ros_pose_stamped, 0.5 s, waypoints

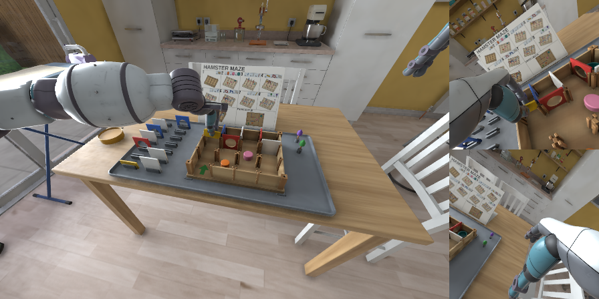R 692 -351 368, 0 0 -100, 100 0 0, 119, tips 21 -14 152, 30 130 154, 6 130 155. L 762 173 108, 8 0 -100, -100 -1 -8, 0, tips 22 -49 152, 29 -69 154, 6 -70 153. Base. Head 12 42. Camera 262 17 476, 73 15 -67, 21 -98 0
right_pose: {position: {x: 0.6924, y: -0.3508, z: 0.3677}, orientation: {x: 0.707, y: 0.707, z: 0.001, w: 0.000}}
right_gripper: {position: 0.1190}
right_thumb: {thumb_x: 0.0213, thumb_y: -0.0136, thumb_z: 0.1519}
right_index: {index_x: 0.0299, index_y: 0.1296, index_z: 0.1536}
right_middle: {middle_x: 0.0057, middle_y: 0.1303, middle_z: 0.1545}
left_pose: {position: {x: 0.7620, y: 0.1734, z: 0.1080}, orientation: {x: -0.709, y: 0.704, z: -0.030, w: 0.027}}
left_gripper: {position: 0.0000}
left_thumb: {thumb_x: 0.0216, thumb_y: -0.0490, thumb_z: 0.1525}
left_index: {index_x: 0.0293, index_y: -0.0688, index_z: 0.1544}
left_middle: {middle_x: 0.0064, middle_y: -0.0697, middle_z: 0.1533}
base: {forward: 0.0000, left: 0.0000, turn_left: 0.000}
head: {pan: 0.209, tilt: 0.734}

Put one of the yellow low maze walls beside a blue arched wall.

right_pose: {position: {x: 0.6930, y: -0.3503, z: 0.3673}, orientation: {x: 0.707, y: 0.707, z: 0.000, w: 0.000}}
left_pose: {position: {x: 0.7628, y: 0.1747, z: 0.0745}, orientation: {x: -0.710, y: 0.703, z: -0.030, w: 0.027}}
left_thumb: {thumb_x: 0.0233, thumb_y: -0.0638, thumb_z: 0.1474}
left_index: {index_x: 0.0290, index_y: -0.0582, index_z: 0.1505}
left_middle: {middle_x: 0.0065, middle_y: -0.0656, middle_z: 0.1516}
base: {forward: 0.0001, left: 0.0001, turn_left: 0.000}
